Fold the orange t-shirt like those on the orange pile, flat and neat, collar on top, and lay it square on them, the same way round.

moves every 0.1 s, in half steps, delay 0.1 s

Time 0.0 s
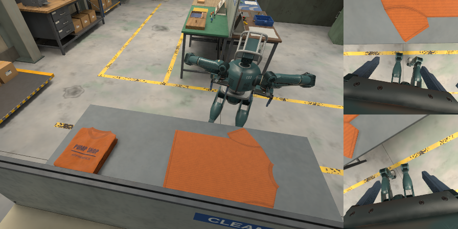C545 R596727546500600500409500542110e540684593 L660719502500600499409500541110e733677515

hold
E490500
E466500
E433500
E401500
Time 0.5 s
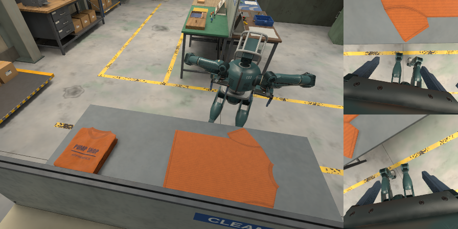C545 R596727546500600500409500542110e540684593 L660719502500600499409500541110e733677515

E380501
E374501
E385501
E412500
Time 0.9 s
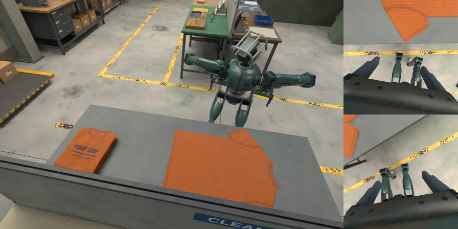C545 R596727546500600500409500542110e540684593 L660719502500600499409500541110e733677515

E448500
hold
hold
hold
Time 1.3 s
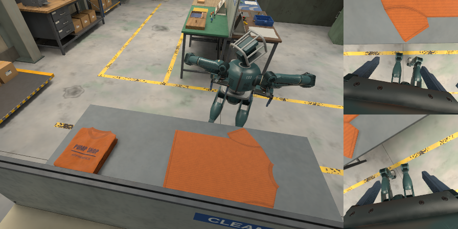C545 R596727546500600500409500542110e540684593 L660719502500600499409500541110e733677515

hold
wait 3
R500492500e500492500 L500492500e500492500
R500482500e500482500 L500482500e500482500
R500470500e500470500 L500470500e500470500
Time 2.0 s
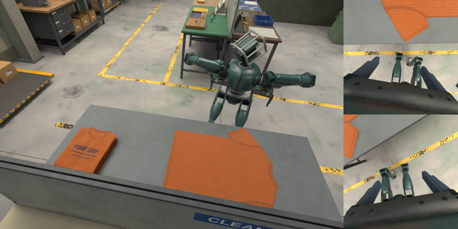C545 R596726546500600500409500542110e540682593 L660718502500600499409500541110e733675515

R500460500e500462500 L500460500e500462500
R500450500e502456501 L500450500e499456502
R500452500e502458501 L500452500e499458502
R500460500e500462500 L500460500e500462500
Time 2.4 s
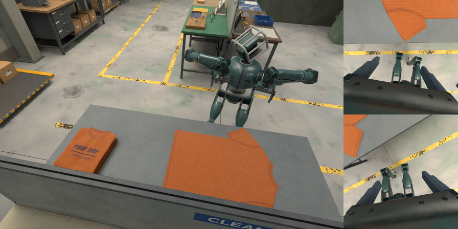C545 R596716546500600499409500542110e540673593 L660708502500600499409500541110e732666515

R500462500e500462500 L500462500e500462500
R500462500e500462500 L500460500e500462500
R502464501e500462500 L500462500e500462500
R500466500e500462500 L500466500e501462498
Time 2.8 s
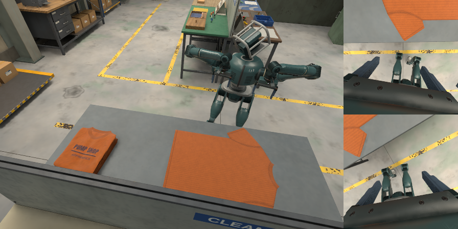C545 R596707546500600500409500542110e540665593 L660699502500600499409500541110e732657515

R500460500e500460500 L500462500e500460500
R500460500e500462500 L500462500e500460500
R500462500e500462500 L500462500e500462500
R500464500e500462500 L500464500e501462498
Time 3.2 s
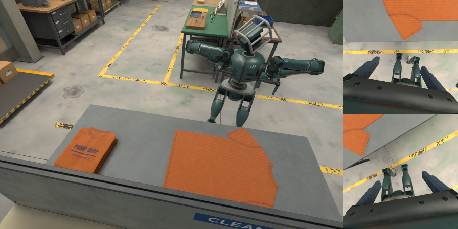C545 R596699546500600500409500542110e540656593 L660691502500600499409500541110e732648515

R500460500e500460500 L500460500e500460500
R500460500e500460500 L500460500e500460500
R500462500e500462500 L500460500e500460500
R500464500e500462500 L500464500e500462500
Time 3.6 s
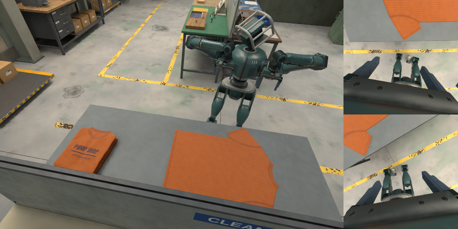C545 R596690546500600500409500542110e540647593 L660682502500600499409500541110e732640515

R500472500e498466499 L500472500e501464498
R500482500e498474499 L500484500e501474498
L500494500
hold
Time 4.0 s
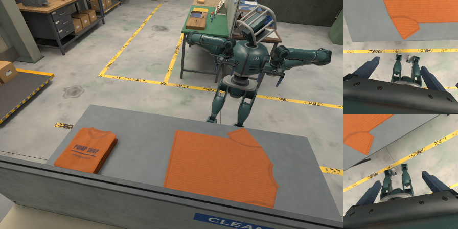C545 R596685546500600500409500541110e540642593 L660677502500600499409500541110e733634515

hold
R500498500
hold
B501499500
B506496503
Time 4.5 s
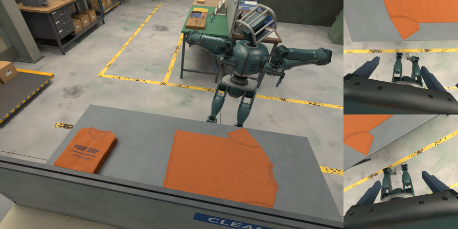C545 R596685546500600500409500542110e539642593 L660677502500600499409500541110e733634515

B514491507
B522486511
B530481515
B538476519
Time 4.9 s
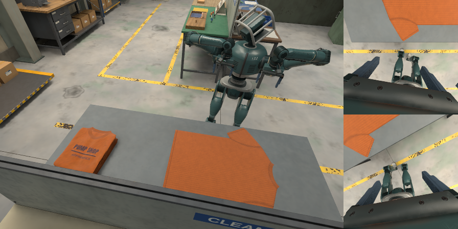C545 R591685539499600499408500539110e531642583 L655677498500600499408500538110e727634511

B544472521
B548469523
B551468525
B553467527
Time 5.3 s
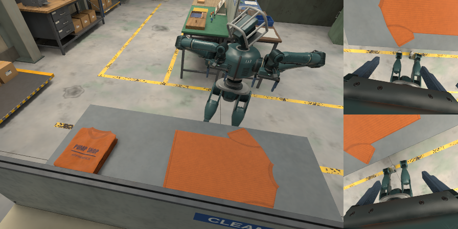C545 R575685522500600500406500533110e512642560 L643677485500600499405500532110e712634502

B553467527
B552467526
B550468524
B546471523
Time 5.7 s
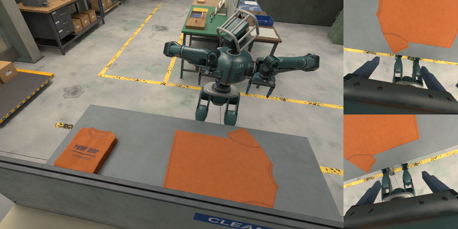C545 R559685499500600500403500525110e494642532 L630677468500600499403500524110e698634491

B541474521
B535478518
B528482514
B520487510
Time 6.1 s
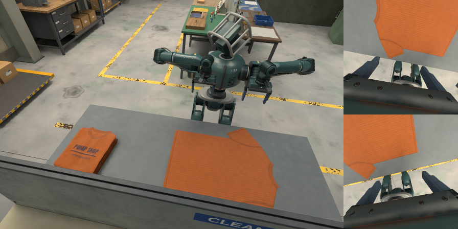C545 R549685481500600500402500519110e482642513 L621677454500600499402500518110e688634483

B512492506
hold
hold
B500500500
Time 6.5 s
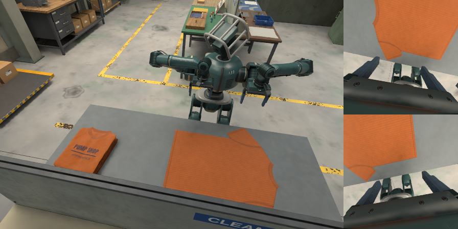C545 R547685477500600500402500517110e480642509 L619677451500600499401500516110e687634481

E512507
E538523
E571543
E601561
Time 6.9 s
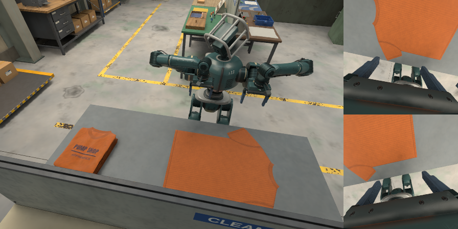C545 R547685477500600500402500517110e480642509 L619677451500600499401500516110e687634481

E619571
E621572
E605563
E574544
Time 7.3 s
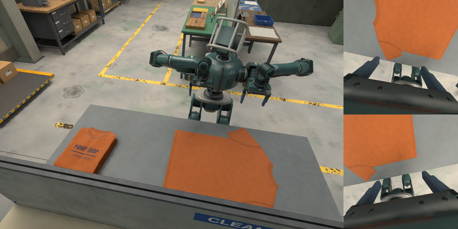C545 R547685477500600500402500517110e480642509 L619677451500600499401500516110e687634481

hold
hold
hold
hold
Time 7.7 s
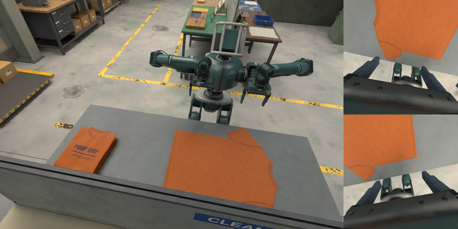C545 R547685477500600500402500517110e480642509 L619677451500600499401500516110e687634481

hold
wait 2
R500496500 L500496500
R500482500e500482500 L500482500e500482500
R500466500e500464500 L500466500e500464500
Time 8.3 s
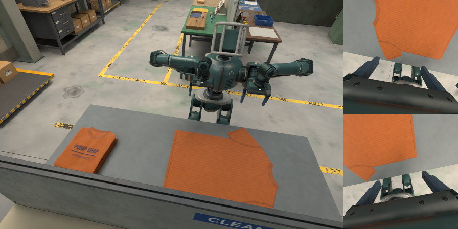C545 R547683477500600500402500517110e480640509 L619675451500600499401500516110e687633481

R500462500e500458500 L500462500e500458500
R500468500e500466500 L500468500e500466500
R500482500e500480500 L500480500e500480500
Re500496498
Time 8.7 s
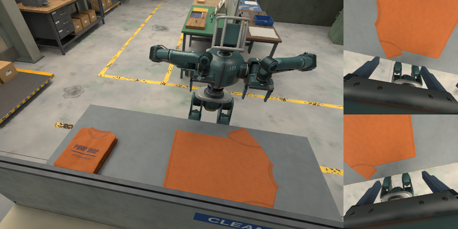C545 R547676477500600499402500517110e480633509 L619668451500600499401500516110e687625481

R500500500
hold
L500500500
R500498500500500500460 L500500500500500500460
R492510501500500500460 L505514503500500500460
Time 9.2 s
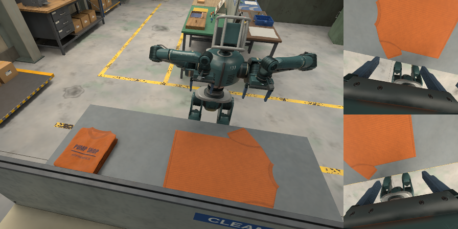C545 R547676477500600500402500517109e480633508 L619668451500600499401500516108e687625481

R482528503500500500460 L513534506500500500460
R472544505500500500460 L522550508500500500460
R469550507500500500460 L524558512500502500460
R467554508500500500460 L525566514500502500461
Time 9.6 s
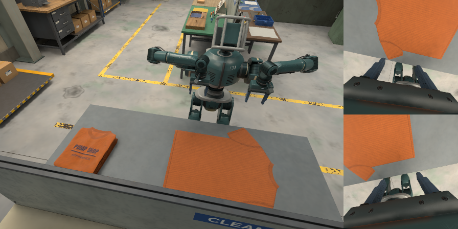C545 R541685478500600499402500517073e475639511 L623678453500600499401500517072e692631481

R465560508e471532521 L527570516e532530509
R465566506e472532523 L529574517502500500500e532530511
R465570506e472538523 L530580519e534538508
R467572508e474540523 L530584521e534542508
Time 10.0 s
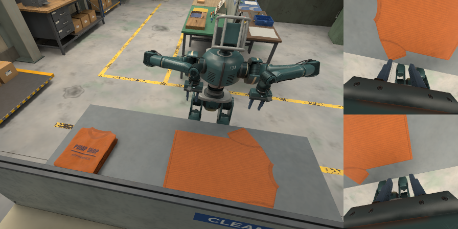C545 R533699479500600500402500518042e468647516 L629695457500600500402500517042e699638483

R469576507500502500500e477540522 L528586523500502500500e532542511
R471578507e479540520 L527586528e528542511
R472580505e483540517 L525588528e526542508
R476582504e486538513 L525590528
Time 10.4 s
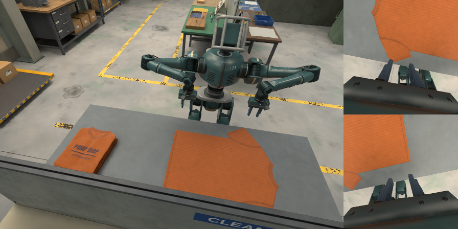C545 R527717481500600500402500519042e464656520 L636715463500600500402500518042e706648485

R483582505e491534508 L524590530e526558508
R487582504e494532503 L522588533e524562508
R489582504500500500500 L522588533e520560511
R489580504 L520586533e521560515
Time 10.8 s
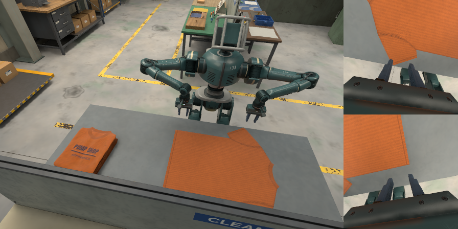C545 R523736482500600500402500519042e462664521 L641735470500600500402500518042e711661487

R490578504 L520582533e517552515
R492576501500500500500 L518578533e512542512
R494572501 L516574532
R494568503 L513570530e506538511
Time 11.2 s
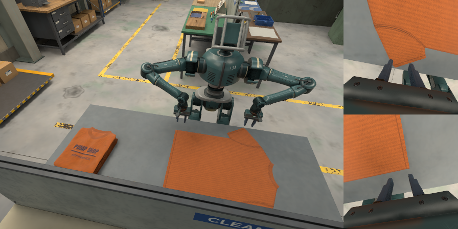C545 R521753482500600500402500519042e463670519 L645753477500600500402500518042e713671489

R496564503 L511564529e506540511
R498558500 L509556527
R500550500 L508550525
R500536502 L505536517
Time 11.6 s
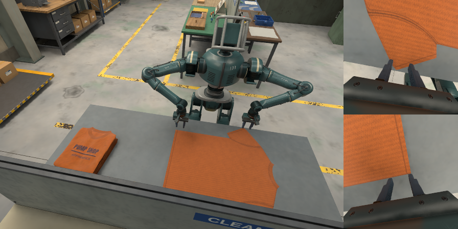C545 R521766482500600500402500519042e464676516 L647766483500600500402500518042e713678491

R500514500
L500502502500500502500
hold
hold
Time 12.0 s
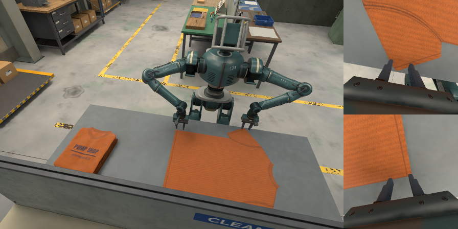C545 R521768482500600500402500519042e465677516 L647768484500600500402500518042e714679491

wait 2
L500498498
hold
L500500498
hold
